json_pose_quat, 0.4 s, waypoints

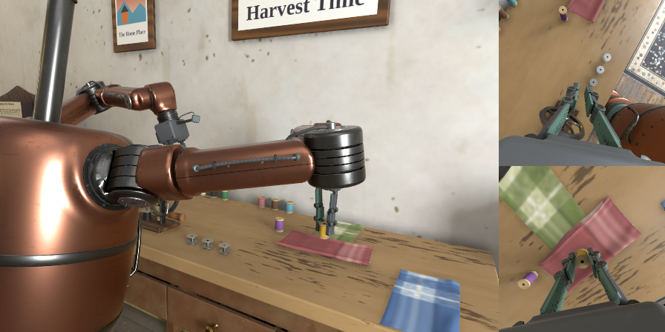R 600 -471 64, 3 -2 -100, -42 -91 0, 29. L 442 -80 184, 9 -32 -94, -97 -26 0, 16. Camera -314 -763 407, 84 51 -18, 52 -85 2
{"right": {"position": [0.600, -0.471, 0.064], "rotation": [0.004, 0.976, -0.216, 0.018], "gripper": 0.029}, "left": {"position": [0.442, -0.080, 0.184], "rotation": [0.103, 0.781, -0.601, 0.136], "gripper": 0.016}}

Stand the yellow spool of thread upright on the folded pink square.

{"right": {"position": [0.596, -0.484, 0.037], "rotation": [0.007, 0.976, -0.217, 0.019], "gripper": 0.019}, "left": {"position": [0.443, -0.079, 0.184], "rotation": [0.103, 0.779, -0.604, 0.134]}}
